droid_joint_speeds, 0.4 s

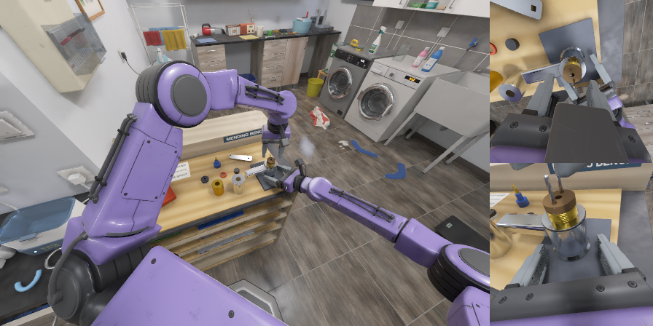R joints 77 21 76 80 -30 -9 112, 581 116 41, 33 86 -39, 93 -36 0, 78. L joints 133 2 21 74 2 -74 66, 587 139 148, -1 0 -100, 39 -92 -1, 54. Torso joints 755. Base. Head 26 48. Camera 117 32 610, 60 29 -74, 44 -90 0

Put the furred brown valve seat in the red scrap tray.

[-0.01, 0.01, 0.01, 0.00, 0.00, 0.00, 0.00, 0.17, -0.07, -0.03, -0.02, 0.00, -0.03, 0.10, -0.03, 0.43, 0.000, 0.000, 0.000, 0.000, 0.00, 0.00]
